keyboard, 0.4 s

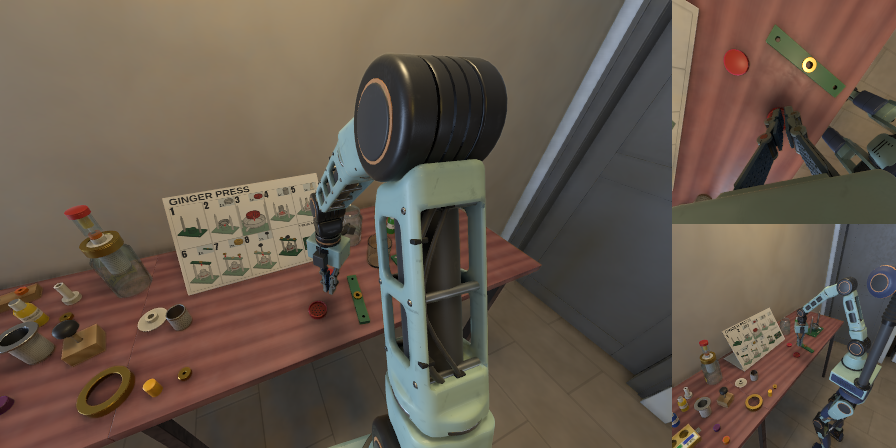R -18 569 455, 0 100 0, 88 0 -48, 6. Base. Camera 1575, 0 60 80, 100 0 0

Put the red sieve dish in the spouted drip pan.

> a32 f32 s18 z2
